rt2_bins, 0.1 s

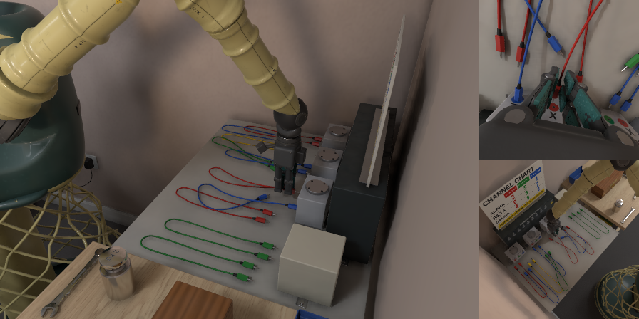R 747 -312 50, 0 0 -100, 60 80 0, 13. Base. Camera 401 -1113 709, 21 81 -55, 97 -26 0

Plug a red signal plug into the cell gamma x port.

0 130 128 128 128 128 128 255 128 128 128
